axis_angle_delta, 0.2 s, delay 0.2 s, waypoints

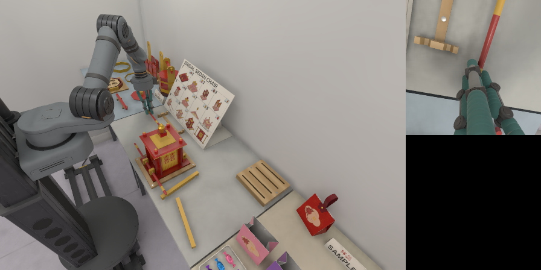R 485 185 790, -1 -20 -98, -53 -83 17, 17. Base. Camera 146 -699 1505, 46 55 -70, 80 -60 5

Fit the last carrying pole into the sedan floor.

position: 0.1 -0.7 0.1; rotation: 0.88 -0.45 0.19 0.2; gripper: 1.3
base: 0.0 0.1 0.0
